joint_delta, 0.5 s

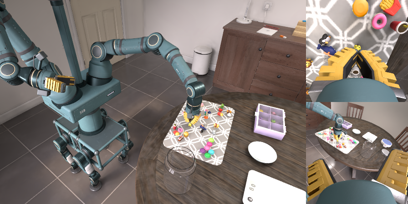R joints 26 -20 -4 139 77 54 29, 400 -250 375, 77 59 -24, 64 -66 40, 87. L joints 13 65 27 62 131 -67 -58, 699 180 44, 0 0 -100, -99 -13 0, 0. Torso joints 19. Camera 1011 -556 784, -48 62 -62, 79 61 0

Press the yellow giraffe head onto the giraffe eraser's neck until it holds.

R500502501499501499500500 L502509498497496507500500
